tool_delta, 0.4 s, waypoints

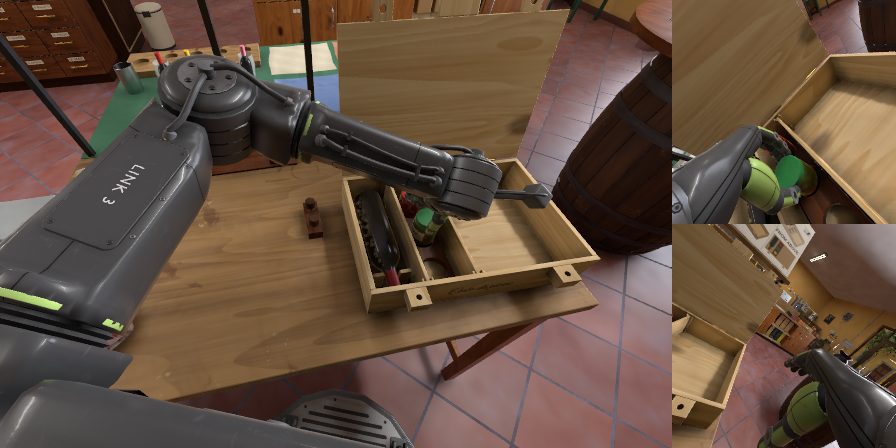R 500 298 225, 3 91 41, 5 -41 91, 96, tips 15 -12 123, 21 106 124, 4 106 125, -13 107 122, -28 104 102. L 176 435 357, 0 100 5, -10 5 -99, 40, tips 16 -18 125, 24 -73 126, 7 -73 125, -10 -43 56, -22 -42 51. Base. Head 10 52. Camera 524, 0 79 61, 100 0 0

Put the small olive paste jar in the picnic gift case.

R500501499t500500500i500500500r500500500 L499500507500500500485t501477495i498512498m500511497r500500500l501501501
